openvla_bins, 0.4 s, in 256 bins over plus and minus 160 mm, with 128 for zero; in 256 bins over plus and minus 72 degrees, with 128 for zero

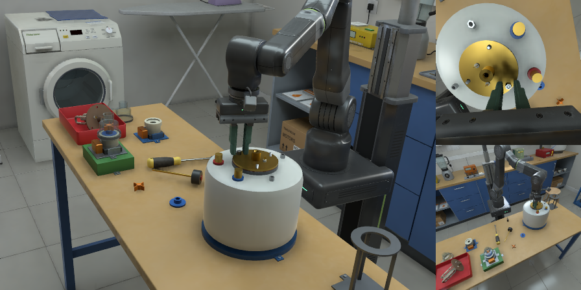R 50 9 1153, -5 91 41, -98 4 -20, 19. Camera 698, 5 -91 -42

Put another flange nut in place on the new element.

137 118 111 130 95 113 44
